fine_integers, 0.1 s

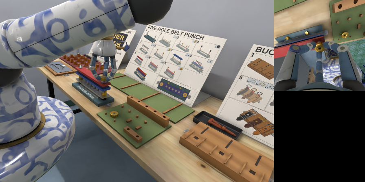R 400 89 122, -1 1 -100, -72 -70 0, 23, tips 0 -19 146, 17 10 146, -17 9 146. Base. Camera 29 -448 386, 66 61 -44, 71 -69 10
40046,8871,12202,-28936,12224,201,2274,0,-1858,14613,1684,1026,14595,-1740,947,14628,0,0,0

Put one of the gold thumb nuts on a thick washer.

40068,8862,12177,-28935,12220,160,776,0,-21,13662,-659,-233,13111,739,-437,13063,14,-14,0
